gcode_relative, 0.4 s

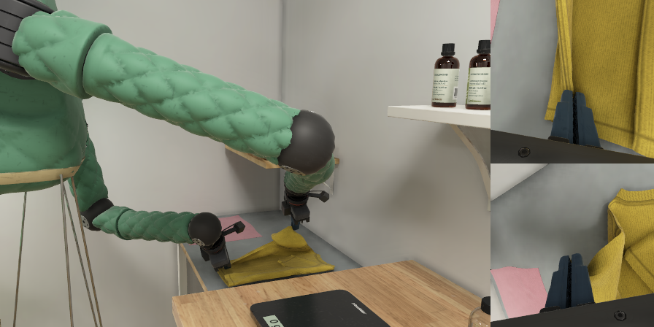R 800 109 900, 21 50 -84, -2 -86 -51, 2. L 549 54 823, 42 52 -74, -1 -82 -57, 2. Base. Camera 208 -1131 1360, 32 93 -18, 95 -32 0

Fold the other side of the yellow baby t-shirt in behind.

T1 G91 G1 X0.5 Y-6.5 Z-4.5 A-0.6 B0.3 C-0.2 S2.3
T2 G91 G1 X0.0 Y0.0 Z0.0 A0.0 B0.0 C0.0 S3.4
